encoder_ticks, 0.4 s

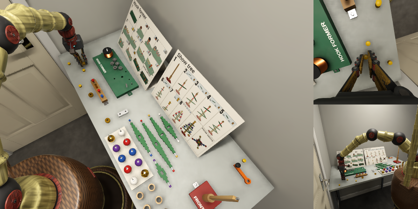R joints -48 48 23 58 0 51 -15, 528 554 30, 0 0 -100, -89 45 0, 14. Torso joints 244. Base. Camera 350 -272 877, 32 33 -89, 73 -69 1
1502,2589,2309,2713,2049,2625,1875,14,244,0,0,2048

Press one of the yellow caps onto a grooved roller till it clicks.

1534,2554,2300,2728,2049,2656,1807,0,244,0,0,2048
